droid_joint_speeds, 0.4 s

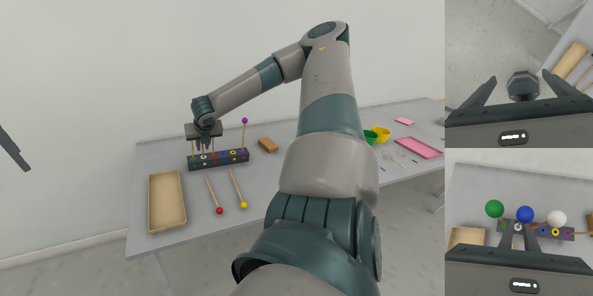R joints -28 114 8 124 62 -61 99, 529 -552 111, 37 -33 -87, -66 -75 0, 24. L joints 113 12 -90 81 112 -98 71, 603 -12 321, 0 0 -100, 0 -100 0, 128. Torso joints 642. Camera 104 -74 581, 45 -66 -60, -83 -56 0

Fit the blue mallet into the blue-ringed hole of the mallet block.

[-0.02, 0.01, 0.01, -0.02, 0.00, 0.01, 0.00, 0.81, 0.00, 0.00, 0.00, 0.00, 0.00, 0.00, 0.00, 0.00, 0.000]
